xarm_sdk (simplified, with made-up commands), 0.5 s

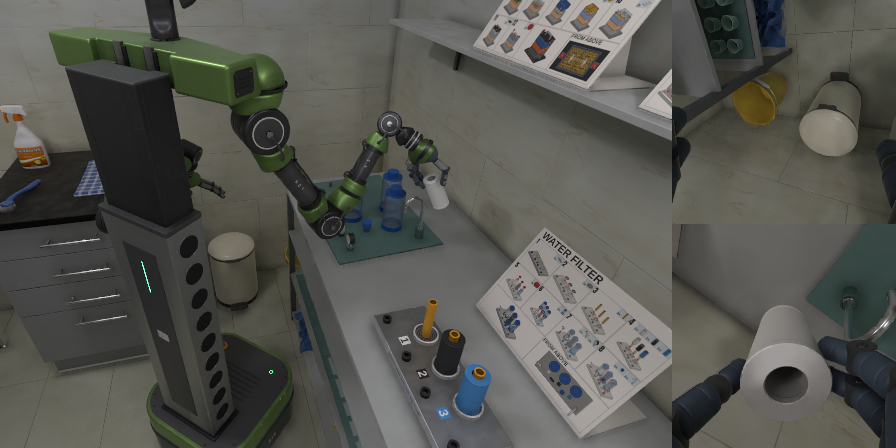R 472 -579 280, 28 -35 -89, 10 94 -34, 45, tips 0 -31 145, 12 31 146, -12 31 147. L 300 255 37, 41 -17 -90, -51 78 -37, 126, tips 0 75 145, 12 -74 147, -12 -74 147. Base. Camera -690 -847 883, 74 38 -56, 48 -88 4
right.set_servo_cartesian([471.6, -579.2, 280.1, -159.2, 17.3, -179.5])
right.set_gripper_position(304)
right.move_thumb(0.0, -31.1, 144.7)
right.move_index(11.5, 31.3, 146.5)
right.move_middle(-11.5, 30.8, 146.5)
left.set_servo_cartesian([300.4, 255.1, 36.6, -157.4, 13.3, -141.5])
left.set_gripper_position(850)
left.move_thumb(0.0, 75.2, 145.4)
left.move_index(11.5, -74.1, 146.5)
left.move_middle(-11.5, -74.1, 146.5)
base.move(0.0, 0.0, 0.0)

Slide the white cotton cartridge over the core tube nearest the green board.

right.set_servo_cartesian([333.5, -637.3, 266.5, -167.2, 12.4, -195.1])
right.set_gripper_position(206)
right.move_thumb(0.0, -16.2, 141.2)
right.move_index(11.5, 17.5, 143.5)
right.move_middle(-11.5, 18.0, 144.0)
base.move(-0.1, -0.1, 0.0)
